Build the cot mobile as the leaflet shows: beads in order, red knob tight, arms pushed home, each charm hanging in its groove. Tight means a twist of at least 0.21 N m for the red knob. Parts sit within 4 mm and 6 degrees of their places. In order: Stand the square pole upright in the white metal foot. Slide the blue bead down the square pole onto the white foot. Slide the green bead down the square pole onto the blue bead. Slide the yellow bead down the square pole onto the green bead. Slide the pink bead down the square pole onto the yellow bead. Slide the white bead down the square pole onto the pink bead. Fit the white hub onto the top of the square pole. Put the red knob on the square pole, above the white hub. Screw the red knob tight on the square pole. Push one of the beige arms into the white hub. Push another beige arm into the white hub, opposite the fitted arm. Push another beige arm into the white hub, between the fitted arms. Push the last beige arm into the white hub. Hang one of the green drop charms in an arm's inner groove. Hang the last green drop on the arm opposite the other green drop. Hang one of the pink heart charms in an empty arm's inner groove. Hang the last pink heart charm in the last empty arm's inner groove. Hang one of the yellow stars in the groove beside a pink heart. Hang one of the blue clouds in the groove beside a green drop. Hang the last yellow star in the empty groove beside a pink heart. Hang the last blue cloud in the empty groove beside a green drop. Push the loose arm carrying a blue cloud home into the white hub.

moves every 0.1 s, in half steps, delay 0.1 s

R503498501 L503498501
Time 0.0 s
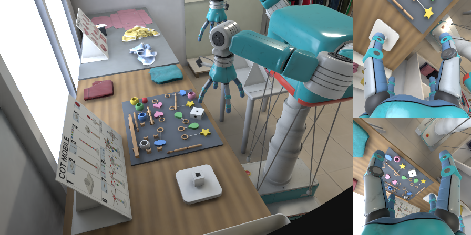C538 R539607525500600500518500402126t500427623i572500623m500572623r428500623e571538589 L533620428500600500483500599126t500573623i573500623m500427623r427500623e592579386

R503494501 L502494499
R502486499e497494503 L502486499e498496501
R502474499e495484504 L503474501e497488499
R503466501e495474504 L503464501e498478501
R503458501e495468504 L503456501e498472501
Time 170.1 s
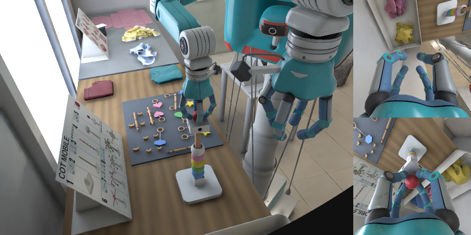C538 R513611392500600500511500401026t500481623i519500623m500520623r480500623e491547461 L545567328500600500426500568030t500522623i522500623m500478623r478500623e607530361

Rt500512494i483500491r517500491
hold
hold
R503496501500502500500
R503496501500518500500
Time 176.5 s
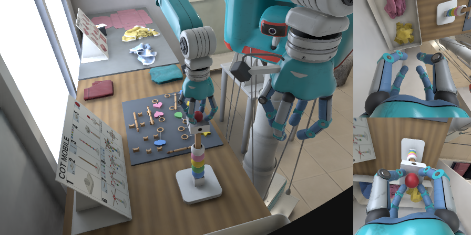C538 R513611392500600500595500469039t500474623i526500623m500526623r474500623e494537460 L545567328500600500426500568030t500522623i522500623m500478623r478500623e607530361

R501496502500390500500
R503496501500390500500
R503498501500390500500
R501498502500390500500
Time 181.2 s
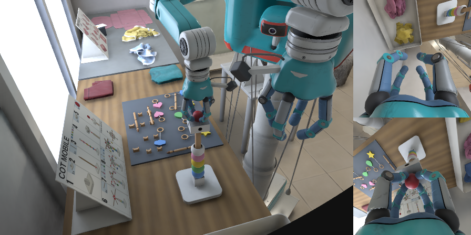C538 R513611392501600500410500456023t500482622i518500622m500518622r481500622e491546461 L545567328500600500426500568030t500522623i522500623m500478623r478500623e607530361

R503498503500610500500
R501496504500610500500
R501496502500610500500
R501496502500610500500
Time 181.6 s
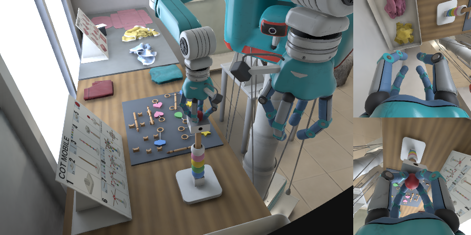C538 R513611393500600500407501537023t500482622i518500622m500518622r481500622e491544461 L545567328500600500426500568030t500522623i522500623m500478623r478500623e607530361

R503496501500610500500
R503496501500610500500
R503496501500612500500
R501496502501610502500
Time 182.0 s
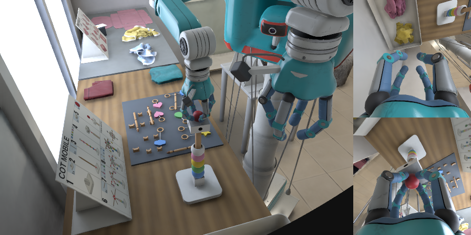C538 R513611392501600500466500594023t500482622i518500622m500518622r481500622e492543461 L545567328500600500426500568030t500522623i522500623m500478623r478500623e607530361

R501496502501610502500
R503496501498610501500
R503496501498610501500
R503496501500610500500e506486498
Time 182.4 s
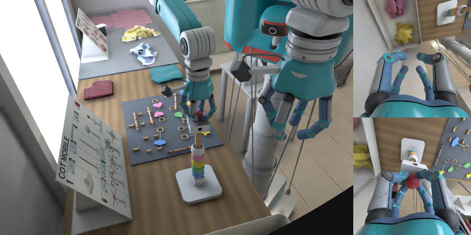C538 R513611392500600500546500589023t500482622i518500622m500518622r481500622e492542461 L545567328500600500426500568030t500522623i522500623m500478623r478500623e607530361

R503496501500612500500i477499487m499475485r524499486
R503496503500606500500i477499487m499475485r524499486
R503496503500582500500i476499486m499475485r524499486
R501496502500552500500t500518490i476499486m499476485r524499486
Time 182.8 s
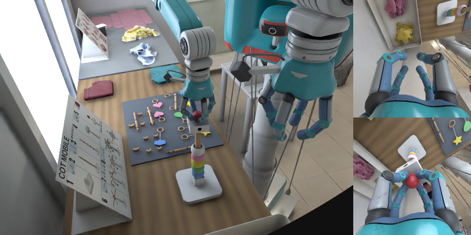C538 R513611392500600500595500531023t500481622i518500622m500518622r482500621e493539460 L545567328500600500426500568030t500522623i522500623m500478623r478500623e607530361

R501496502500528500500i476499486m499476485r524499486
Ri476499486r524499486
Ri476498486m499475485r524498486
Ri476498486m499475485r524498486
R503496501500502500500i476498486m499475485r524498486
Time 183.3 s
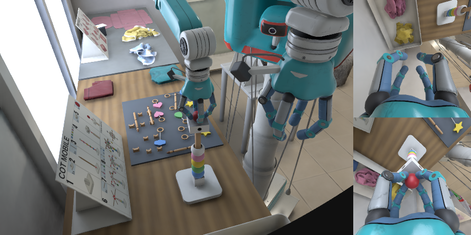C538 R513611392500600500599500515023t500481622i518500622m500518622r481500622e493539460 L545567328500600500426500568030t500522623i522500623m500478623r478500623e607530361

R503496501500492500500i476498486m499475485r524498486
R503496503500480500500i476498486m499475485r524498486
R501496504500476500500i476498486m499476485r524498486
R501496502500478500500i476498487r524498486
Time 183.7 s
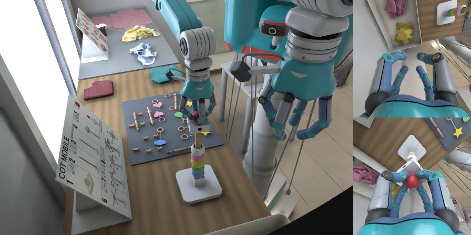C538 R513611393500600500597500526023t500481622i518500622m500518622r482500621e493539460 L545567328500600500426500568030t500522623i522500623m500478623r478500623e607530361

R503496501498488501500i476498486m499476485r524498486
R503496501i476498486m499476485r524498486
R501496502500500500500i476498486m499476485r524498486
Ri476498487r524498486
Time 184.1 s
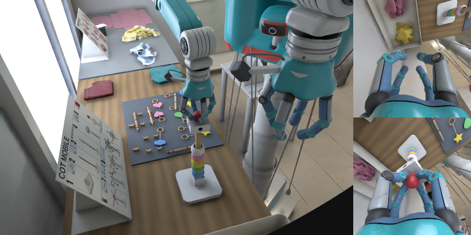C538 R513611392500600500594500534023t500482622i518500622m500518622r482500621e493539460 L545567328500600500426500568030t500522623i522500623m500478623r478500623e607530361

Ri476498487m499476486r524498486
Ri476498487m499476486r524498486
R503496501500496500500i476498486r524498486
R503496501500492500500i476498486m499476486r524498486
R501496502500490500500i476497486m499476486r524498486
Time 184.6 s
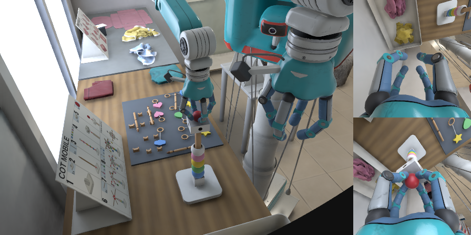C538 R513611392500600500594500535023t500482622i518500622m500518622r482500621e493539460 L545567328500600500426500568030t500522623i522500623m500478623r478500623e607530361

R501496502500490500500i476497486m499476486r524497486
Ri476497486m499476486r524497486
Ri476497486m499476486r524497486
Ri476497486m499476486r524497486
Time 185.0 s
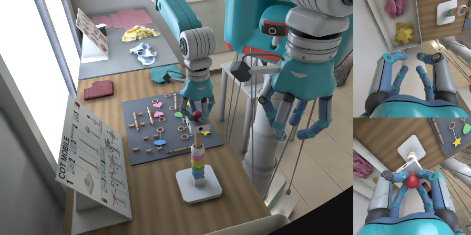C538 R513611392500600500591499541023t500482622i518500622m500518622r482500621e493539460 L545567328500600500426500568030t500522623i522500623m500478623r478500623e607530361

Ri476497486m499476486r524497486
Rt500514493i482498490m499481490r519498490
Rt500505498i493499497m500493497r507499497
Rt500499500i501500500m500501500r499500500
Rt500498500i502500500m500502500r498500500
Rt500497500i503500500m500503500r497500500
Rt500497500i503500500m500503500r497500500
Rt500497500
Ri504500500m500504500r497500500
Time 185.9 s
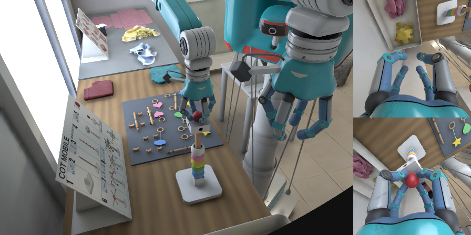C538 R513611392500600500591499541030t500478622i522500622m500521622r478500622e493539460 L545567328500600500426500568030t500522623i522500623m500478623r478500623e607530361

Rt500498500
Rt500498501i503500501m500503501r497500501
Rt500498501
hold
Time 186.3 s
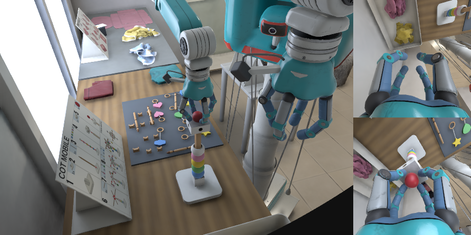C538 R513611392500600500591499541038t500474623i526500623m500526623r474500623e493539460 L545567328500600500426500568030t500522623i522500623m500478623r478500623e607530361

R501494502t500499500i501500500m500501500
R501480504
R499464509498502501500r499500500
R488452527498506501500
R476450548500510500500
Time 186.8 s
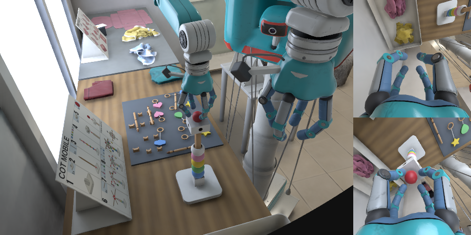C538 R512606394500600499592500539040t500473623i527500623m500527623r474500623e492537461 L545567328500600500426500568030t500522623i522500623m500478623r478500623e607530361

R463466570500516500500
R454490588500520500500
R450512595502522499500
R450528595502524499500
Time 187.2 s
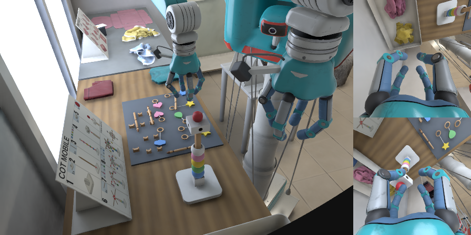C538 R503601410500600499596500527040t500473623i527500623m500527623r473500623e481530474 L545567328500600500426500568030t500522623i522500623m500478623r478500623e607530361

R453544592500524500500
R455554585500524500500
R458564582502522499500
R460570579500522500500e474520560
